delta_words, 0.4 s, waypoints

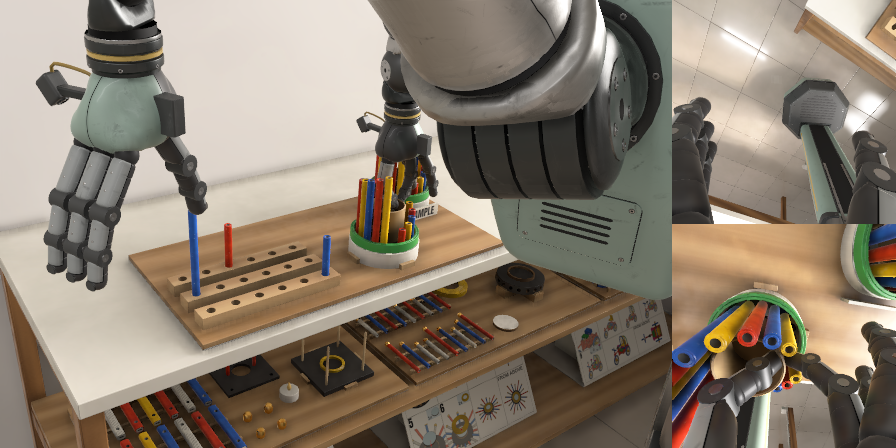R 130 532 1127, 3 100 3, 66 -4 75, 0, tips 0 -10 144, 23 77 145, 0 6 146, -23 78 145. L -160 309 572, 0 100 0, 51 0 86, 126, tips 0 76 145, 23 -74 147, 0 -74 147, -23 -74 147. Base. Camera 633, 2 46 89, 100 -5 0

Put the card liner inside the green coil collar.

R right 1 down 10 away 1t500508496i500500500m500488494r500500500 L right 0 B500500500
